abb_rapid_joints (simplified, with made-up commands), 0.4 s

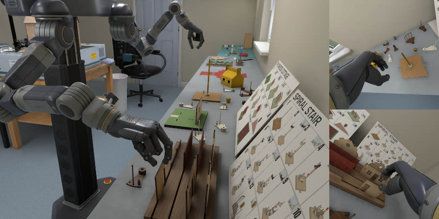R joints 80 55 -75 82 78 -38 -28, 586 -411 119, 43 9 -90, 88 18 44, 18, tips 15 31 125, 23 63 125, 7 63 126, -10 40 66, -21 39 59. L joints 95 70 -45 105 62 -101 19, 359 520 282, 2 -1 -100, -87 -49 -1, 18, tips 15 -30 125, 23 -63 125, 6 -63 125, -10 -40 66, -21 -39 60. Torso joints 560. Base. Camera 817 -878 438, -40 85 -35, 91 42 0
T_ROB_R: MoveAbsJ [80.1,55.3,-75.0,82.0,78.3,-38.4,-27.6], v10, fine, tool0;
T_ROB_R: g_MoveTo 17.6;
T_ROB_R: Set_thumb [14.9,30.7,124.5];
T_ROB_R: Set_index [23.4,63.3,125.1];
T_ROB_R: Set_middle [6.5,63.2,125.5];
T_ROB_R: Set_ring [-9.5,39.8,65.7];
T_ROB_R: Set_little [-21.4,39.0,59.4];
T_ROB_L: MoveAbsJ [94.8,70.3,-45.3,104.9,61.9,-100.9,18.6], v10, fine, tool0;
T_ROB_L: g_MoveTo 17.5;
T_ROB_L: Set_thumb [14.6,-30.4,124.6];
T_ROB_L: Set_index [23.3,-63.0,125.1];
T_ROB_L: Set_middle [6.4,-62.9,125.0];
T_ROB_L: Set_ring [-9.9,-40.4,66.0];
T_ROB_L: Set_little [-21.3,-39.0,59.6];
Set_torso [560.1];
Set_base [0.0,0.0,0.0];

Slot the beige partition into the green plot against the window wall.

T_ROB_R: MoveAbsJ [80.4,54.4,-75.0,81.5,78.8,-37.7,-29.4], v20, fine, tool0;
T_ROB_R: g_MoveTo 17.3;
T_ROB_R: Set_thumb [14.9,30.8,124.5];
T_ROB_R: Set_index [23.3,62.9,125.8];
T_ROB_R: Set_middle [6.6,63.1,125.6];
T_ROB_R: Set_ring [-9.6,39.9,65.1];
T_ROB_R: Set_little [-21.6,39.3,59.0];
T_ROB_L: g_MoveTo 17.7;
T_ROB_L: Set_thumb [14.7,-30.1,124.7];
T_ROB_L: Set_index [23.3,-63.2,125.2];
T_ROB_L: Set_middle [6.4,-63.1,125.1];
T_ROB_L: Set_ring [-9.9,-40.4,66.1];
T_ROB_L: Set_little [-21.0,-39.0,59.7];
